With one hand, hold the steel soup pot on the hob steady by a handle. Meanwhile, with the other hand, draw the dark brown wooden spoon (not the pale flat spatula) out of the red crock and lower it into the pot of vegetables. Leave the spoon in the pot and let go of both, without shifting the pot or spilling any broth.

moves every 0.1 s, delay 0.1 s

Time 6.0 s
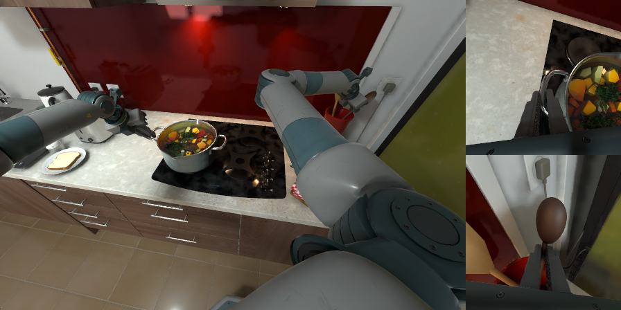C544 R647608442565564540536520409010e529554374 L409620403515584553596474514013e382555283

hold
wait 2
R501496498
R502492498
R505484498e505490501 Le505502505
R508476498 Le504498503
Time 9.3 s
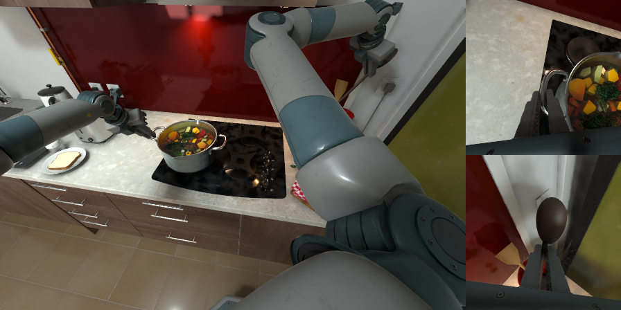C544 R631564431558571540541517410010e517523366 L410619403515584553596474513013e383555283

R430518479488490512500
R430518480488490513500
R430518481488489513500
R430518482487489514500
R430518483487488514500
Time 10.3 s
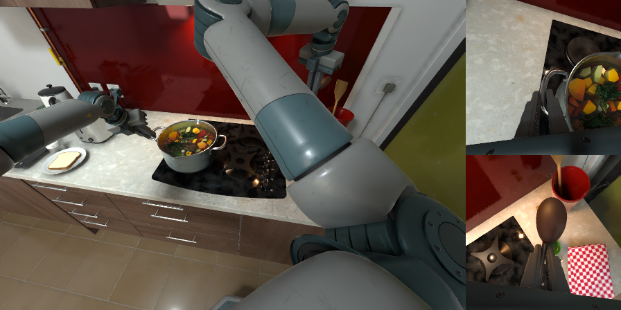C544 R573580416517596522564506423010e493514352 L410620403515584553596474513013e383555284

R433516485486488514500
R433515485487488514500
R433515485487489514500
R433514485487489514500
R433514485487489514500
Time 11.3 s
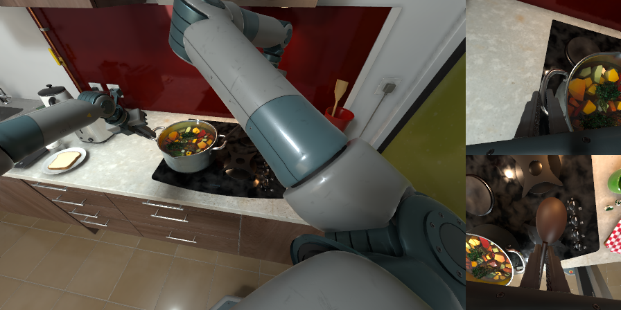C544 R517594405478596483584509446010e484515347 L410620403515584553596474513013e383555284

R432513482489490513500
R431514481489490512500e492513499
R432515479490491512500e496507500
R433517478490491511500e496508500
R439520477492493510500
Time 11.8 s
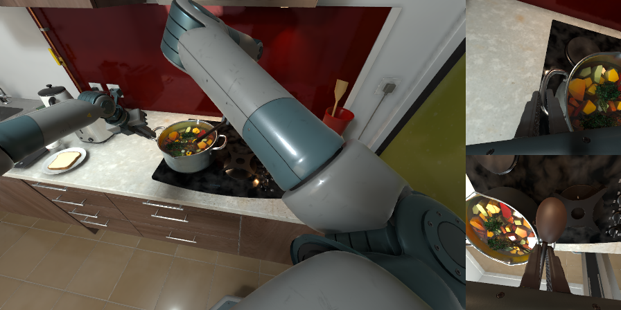C544 R488600397466586463589516457010e481519346 L410620403515584553596474513013e383555284

R446525478493494508500
R459530481495496506500
R471532485497497504500
R483530490
R492527494
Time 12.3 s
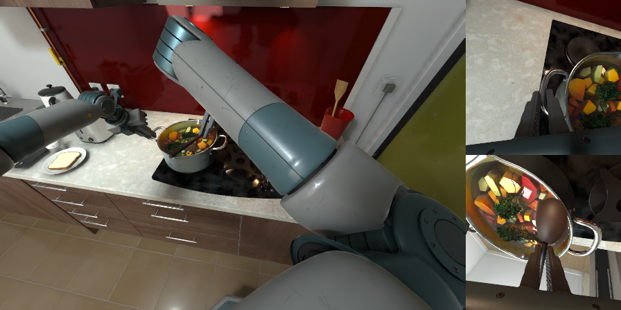C544 R467611389461579452590522463010e476525344 L410620403515584553596474513013e383555284

R498519497
R500510499
R501504499
hold
hold
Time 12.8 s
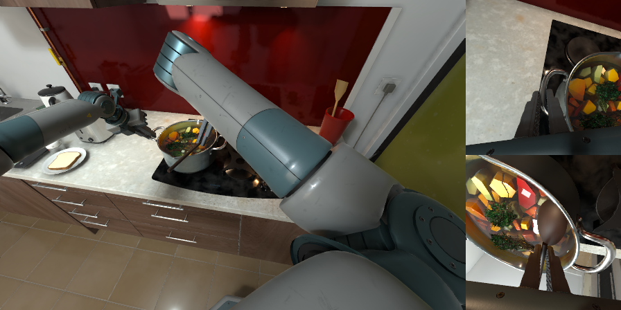C544 R465619388461578451590523463010e475530345 L410620403515584553596474513013e383555284

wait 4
R501499499
hold
hold
R501499499500500500516
hold
hold
hold
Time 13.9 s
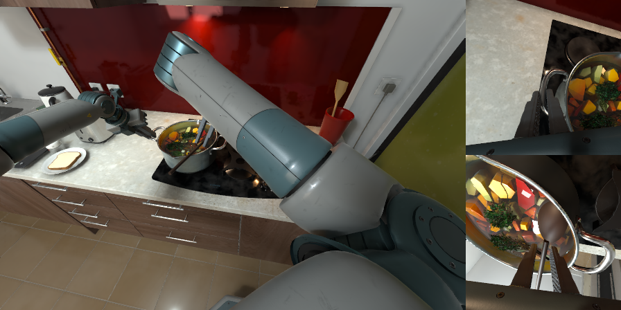C544 R465619388461578451590523463026e475530345 L410620403515584553596474513013e383555284

R501497499 L500499499500498500518
R502494500
R504487501
R506478503
R509467502 L500497497
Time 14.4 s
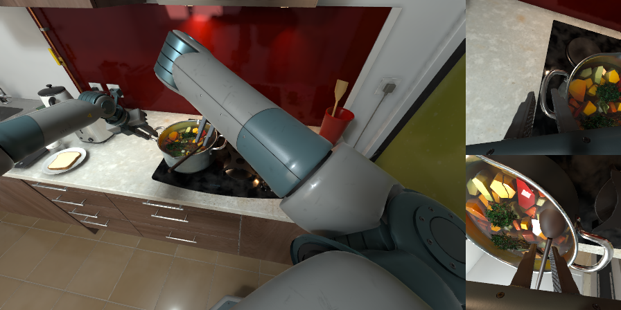C544 R465618389461578451590523463026e476529345 L410620403515584553596474514031e383555283

R512457500 L500494495
R515451494 L498489492
R519449486 L497481487
R520451478e504465486 L495471482
R521456472e507459483 L495462478
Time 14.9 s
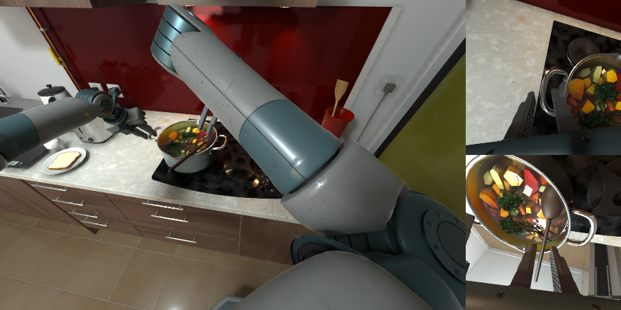C544 R471599387461578451590523463026e477516341 L409616401514584553596474515031e380551281

R518465471e508462484 L494456476
R514476475e506473488 L495451476
R509487483 L495449478
L495451480
L496458484
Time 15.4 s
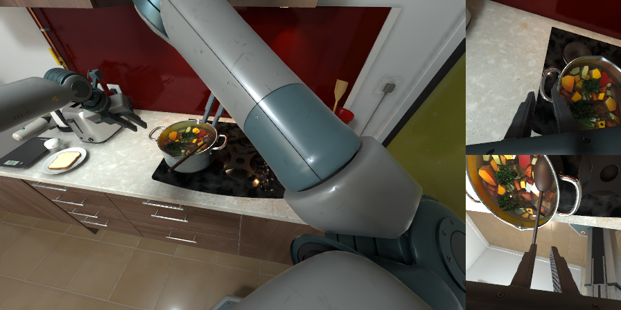C544 R477587379460578452590523463026e479504336 L407599393514583553596474515031e374541275

L497468489e497482492
L499479493
R501499498
hold
hold
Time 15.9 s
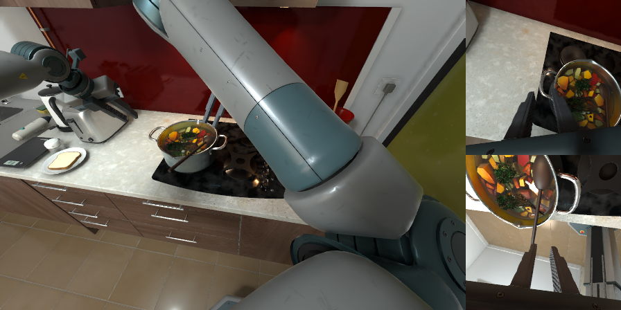C544 R478588378461578451590523463026e479504335 L406587389514584553596474515031e372534271

hold
hold
hold
hold
hold
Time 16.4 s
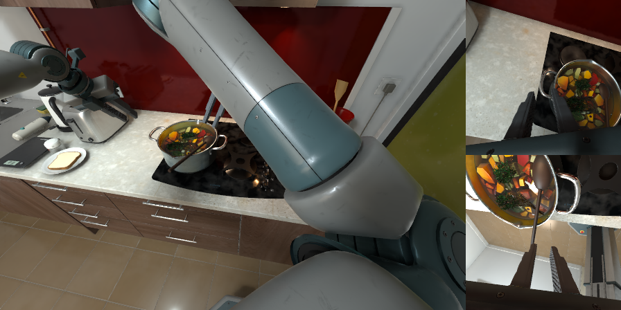C544 R478588378461578451590522463026e479504335 L406587389515584553596474515031e372534271

L501499499
hold
hold
hold
hold
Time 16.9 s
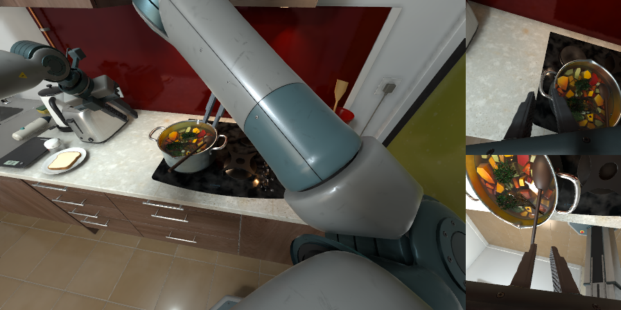C544 R478588378461578451590523463026e479504335 L406587389515584553596474515031e372534271

hold
hold
hold
hold
hold
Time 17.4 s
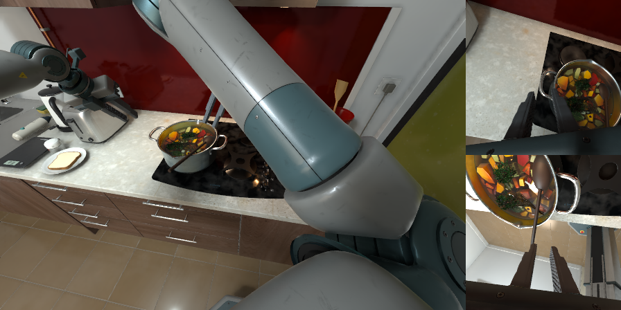C544 R478588378461578451590523463026e479504335 L406587389515584553596474515031e372534271

hold
hold
hold
hold
hold
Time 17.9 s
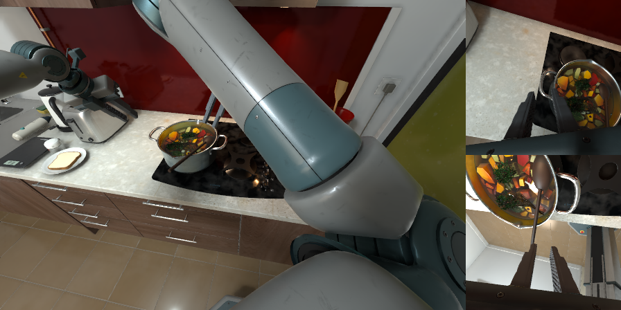C544 R478588378461578451590523463026e479504335 L406587389515584553596474514031e372534271

done
